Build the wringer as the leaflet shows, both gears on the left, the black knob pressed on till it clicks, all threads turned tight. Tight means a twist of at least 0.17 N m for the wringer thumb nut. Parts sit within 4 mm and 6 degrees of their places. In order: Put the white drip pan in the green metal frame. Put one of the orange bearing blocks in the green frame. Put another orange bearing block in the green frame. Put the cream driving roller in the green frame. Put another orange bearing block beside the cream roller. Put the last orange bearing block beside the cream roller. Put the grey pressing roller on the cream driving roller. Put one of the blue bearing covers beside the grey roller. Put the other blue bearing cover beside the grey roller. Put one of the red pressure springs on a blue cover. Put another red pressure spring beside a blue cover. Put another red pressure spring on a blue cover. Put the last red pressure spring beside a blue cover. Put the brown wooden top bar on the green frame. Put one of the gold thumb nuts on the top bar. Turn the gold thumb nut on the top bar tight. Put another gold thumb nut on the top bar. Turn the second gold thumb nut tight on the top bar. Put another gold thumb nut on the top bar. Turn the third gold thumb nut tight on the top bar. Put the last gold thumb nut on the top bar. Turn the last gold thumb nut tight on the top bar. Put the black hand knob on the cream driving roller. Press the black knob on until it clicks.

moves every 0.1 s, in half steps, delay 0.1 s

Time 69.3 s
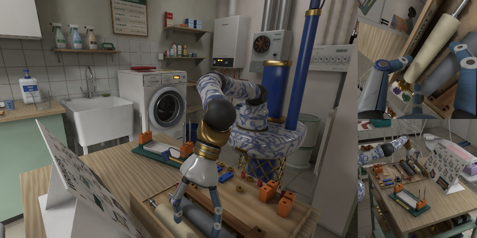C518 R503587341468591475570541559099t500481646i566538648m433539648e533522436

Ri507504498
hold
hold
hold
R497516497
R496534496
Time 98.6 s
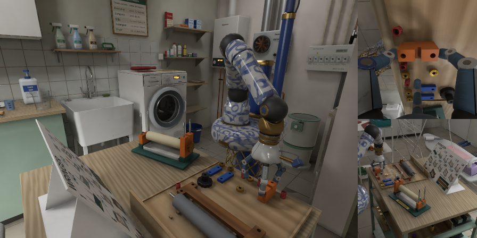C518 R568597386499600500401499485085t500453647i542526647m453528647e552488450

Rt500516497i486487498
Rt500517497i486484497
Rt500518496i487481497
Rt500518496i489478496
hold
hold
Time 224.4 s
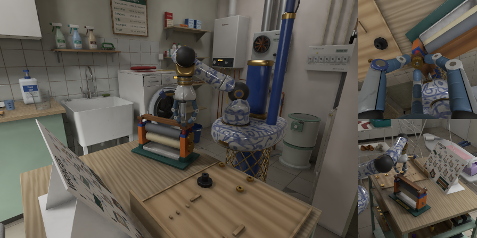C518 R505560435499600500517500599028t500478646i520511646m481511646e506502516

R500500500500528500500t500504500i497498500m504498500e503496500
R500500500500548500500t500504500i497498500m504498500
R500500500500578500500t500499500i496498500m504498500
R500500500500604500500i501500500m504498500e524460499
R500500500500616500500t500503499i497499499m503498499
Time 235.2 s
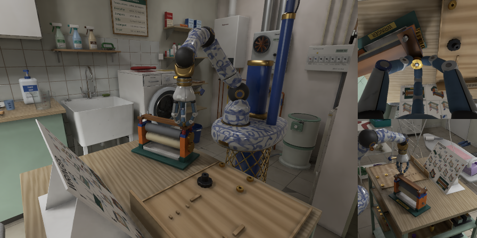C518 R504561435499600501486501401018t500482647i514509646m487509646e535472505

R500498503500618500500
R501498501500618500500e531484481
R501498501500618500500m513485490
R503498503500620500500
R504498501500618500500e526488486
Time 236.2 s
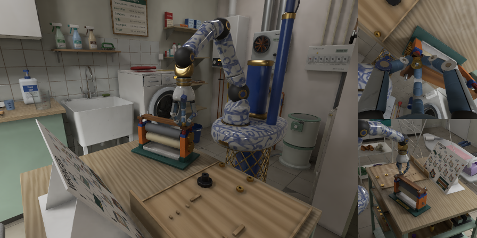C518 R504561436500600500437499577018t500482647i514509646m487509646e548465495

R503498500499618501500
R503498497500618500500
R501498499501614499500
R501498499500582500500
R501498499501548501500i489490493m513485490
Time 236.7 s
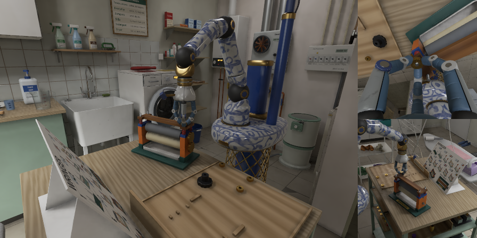C518 R505561436499600500526500597018t500482647i514509646m487509646e552464492

R501498499500522500500
hold
hold
Rt500511495i492492495m510490493
R500496500500494500500t500504499i497497499m503496498
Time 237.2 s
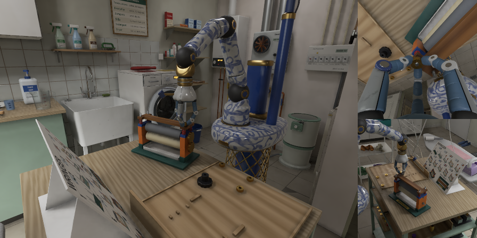C518 R505561435499600500540501592018t500482647i514509646m487509646e553464492

R500496500500482500500t500499500i501500500m499500500e493502507
R500496500500466500500t500499500i501501500m499500500
R500498500500434500500t500498499i502500499m499501499
R500500500501404501500t500498499i502500499m498501499
R499500501500390500500t500494500i505501500m494504500
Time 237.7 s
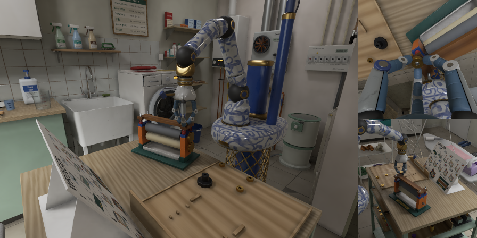C518 R505560435499600500494500600024t500479647i517511646m485510646e551465494

R500500500501386499500t500495500i506502500m492504500
R499500501501386499500t500497500i504502500m494502500e480506514
R497500500500386500500i502501500
R497500500500388500500
R501500499500388500500
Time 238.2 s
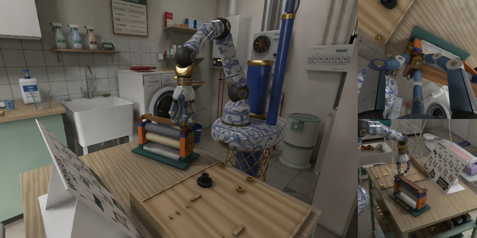C518 R504560436499600500410499544035t500475647i522512646m478513646e547466497

R499500499500386500500e477508517
R500498500500386500500
R500500500500388500500
R501500499501388499500e471512516
R499500499501388499500
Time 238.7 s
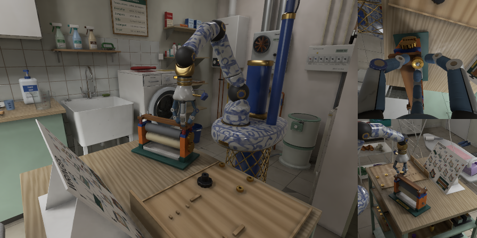C518 R504560435499600501418500443035t500475647i522512646m478513646e541468501

R497500500500388500500
R501500499500386500500e466520522
R501500499501386499500
R500500500501386499500
R500500500500386500500
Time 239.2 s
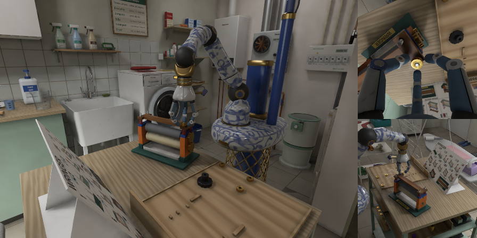C518 R504560435499600501509501400035t500475647i522512646m478513646e532473506

R503500500500388500500e459530523
R501500501500388500500
R500500500500386500500
R501500499500386500500
R501500499501388499500e457544516
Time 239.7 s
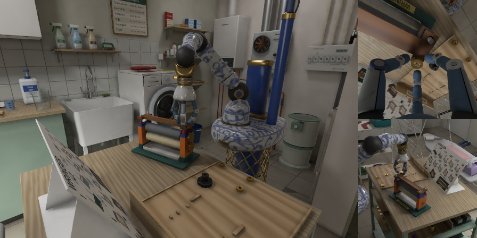C518 R505560435499600501591502458035t500475647i522512646m478513646e522482512

R501500501501388499500
R501500501500388500500
R501500501500386500500
R500502500500386500500e466548508
R500502500500386500500
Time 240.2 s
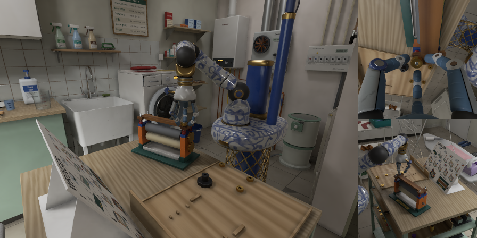C518 R505561435499600501581500558035t500475647i522512646m478513646e512494515

R500500500500388500500
R500500500500394500500
R500500500500434500500e482528501
R501500501500476500500
hold
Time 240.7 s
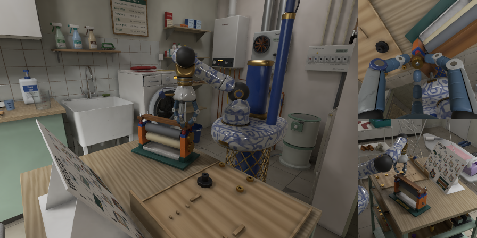C518 R505561435499600500523500597035t500475647i522512646m478513646e507502516

R500500500
Rt500503500i498499500m502499500
R499500501t500505500i496498500m504498500
R499500501500502500500t500505500
R500500500500506500500t500505500i496498500m504498500
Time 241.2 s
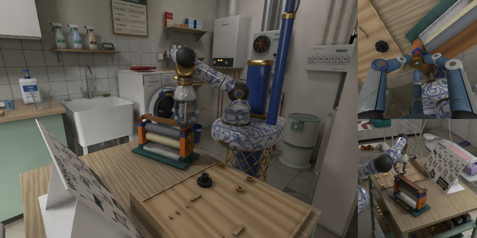C518 R505561435499600500523500597028t500479647i519511646m480511646e507502516

R500500500500514500500t500505500i496498500m504498500
R500500500500528500500t500505500m504498500
R500498500500548500500t500499500i496498500m504498500
R500498500500578500500t500499499i500501500m504498500
R501500501500604500500t500505498i496498498m503497498e524464496
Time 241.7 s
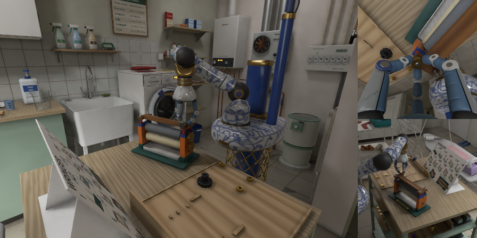C518 R505561435499600501558500582022t500480647i516509647m485510647e509497516

R501500499500616500500t500512496i491495495m508494495
R500500500500618500500t500516494i485491492m513491492
R500498500500618500500t500516493i484491491m513490492e534456489
R501498499500620500500
R501498499500620500500t500514493m513489492
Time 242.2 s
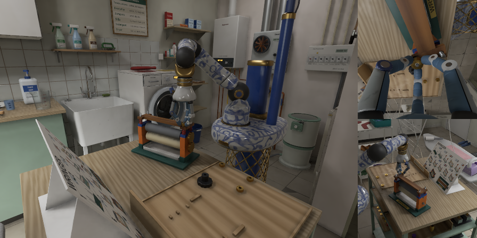C518 R504561435499600501599501486018t500483647i516508646m486510646e518486513

R501498499500618500500e539460482
R500498500500618500500
R499498499500618500500
R499498499500618500500e540468478
R499498501500618500500
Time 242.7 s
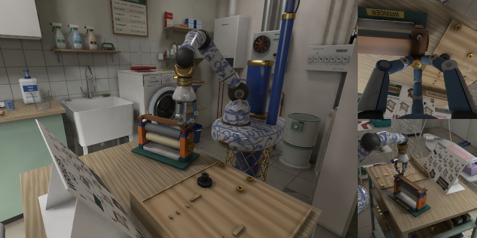C518 R504561435500600501532501405018t500483647i516508646m486509646e529475508

R499498501500620500500e537474478
R499498501501620501500
R499498501500618500500i484493492m512488492
R499498501499618501500e531482481
R499498501500618500500
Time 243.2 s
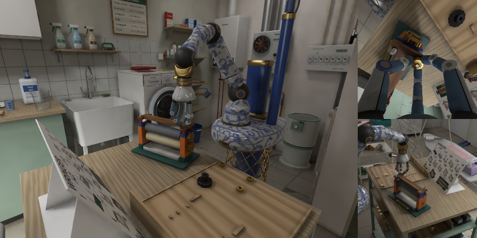C518 R504561435500600501430500429018t500483647i515508646m486509646e539469502

R499498501500618500500
R500498503501618501500
R500498503501618501500e523490486
R500498503500618500500
R500498503500620500500
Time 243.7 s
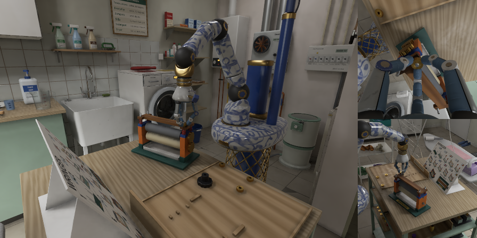C518 R504561435500600500405500530018t500483647i515508646m486509646e546466497

R500498503500620500500
R503498503501618501500e517494492
R503498503501618501500
R501498501500618500500
R501498501500618500500
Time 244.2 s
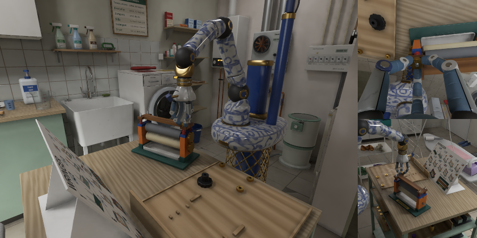C518 R504561435499600500485500599018t500483647i515508646m485509646e550465494

R503498500500612500500
R503498500501574501500
R503498500501530501500
R501498501500508500500
hold
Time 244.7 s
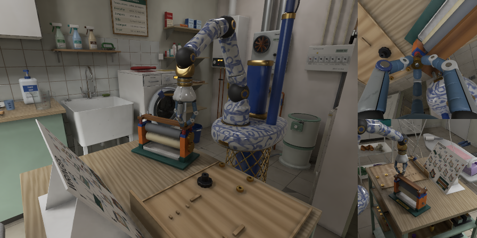C518 R504561435499600500540500592018t500483647i515508646m485509646e552464492

hold
R503498500500498500500t500507497i492496496m507494496
R503498500500494500500t500501500i499500500m501500500
R501498501500482500500t500499500i501500500m499500500
R501498501500466500500t500499500i501501500m498501500
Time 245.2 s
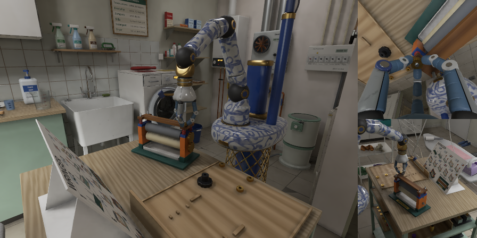C518 R504561435499600500534500594021t500481647i516509646m484509647e552464492

R501498501500432500500t500498499i502501499e488504511
R500498500501400499500t500498499m498502499
R499500501500386500500t500495499i505503500m495503500
R500500500500384500500
R499500501500382500500t500497500
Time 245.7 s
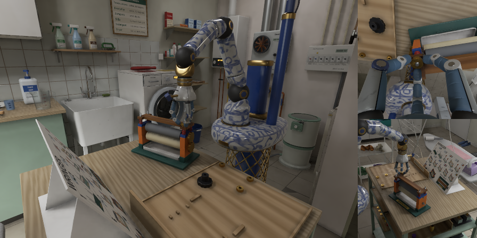C518 R505560436499600500451499587031t500476646i520512646m480512646e550465495

R497500500500382500500e480506514
R497500500500382500500
R499500499500382500500
R500500497501380499500
R500500500501382499500e473510518
